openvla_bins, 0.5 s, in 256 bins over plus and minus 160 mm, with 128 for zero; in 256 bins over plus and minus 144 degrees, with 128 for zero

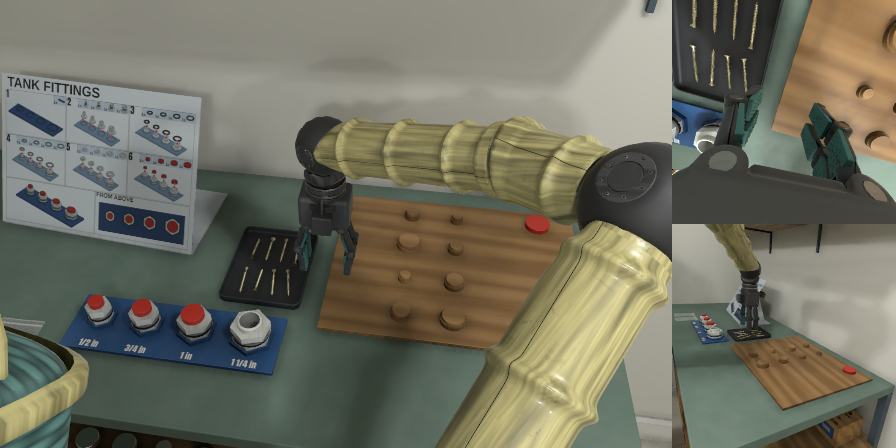R -16 56 1085, 0 74 67, 99 10 -11, 62. Base. Camera 869, -1 -74 -67

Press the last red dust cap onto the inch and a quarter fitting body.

216 103 153 128 128 128 140 128 128 128
